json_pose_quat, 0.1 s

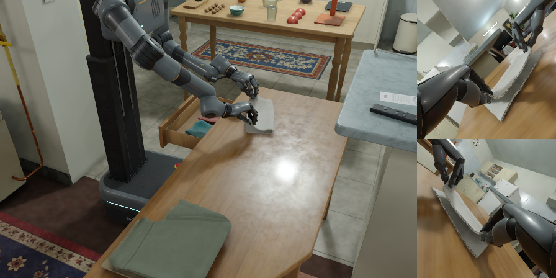R 604 -66 769, 43 31 -85, 56 64 52, 0, tips 16 41 124, 24 53 126, 6 53 126, -13 47 121. L 551 136 776, 55 -6 -84, -80 27 -54, 0, tips 13 -40 124, 24 -51 125, 6 -53 126, -13 -47 121. Base. Camera 982 -1447 1657, -31 76 -57, 93 37 -1
{"right": {"position": [0.604, -0.066, 0.769], "rotation": [0.149, 0.352, 0.894, 0.233], "gripper": 0.000, "thumb": [0.016, 0.041, 0.124], "index": [0.024, 0.053, 0.126], "middle": [0.006, 0.053, 0.126], "ring": [-0.013, 0.047, 0.121]}, "left": {"position": [0.551, 0.136, 0.776], "rotation": [0.212, -0.571, 0.769, -0.194], "gripper": 0.000, "thumb": [0.013, -0.040, 0.124], "index": [0.024, -0.051, 0.125], "middle": [0.006, -0.053, 0.126], "ring": [-0.013, -0.047, 0.121]}, "base": [0.000, 0.000, 0.000]}

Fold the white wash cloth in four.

{"right": {"position": [0.603, -0.066, 0.761], "thumb": [0.022, 0.075, 0.106], "index": [0.022, 0.031, 0.115], "middle": [0.006, 0.040, 0.119]}, "left": {"position": [0.549, 0.136, 0.767], "rotation": [0.213, -0.574, 0.767, -0.193], "thumb": [0.022, -0.077, 0.105], "index": [0.022, -0.029, 0.115], "middle": [0.006, -0.040, 0.119], "ring": [-0.013, -0.048, 0.121]}}
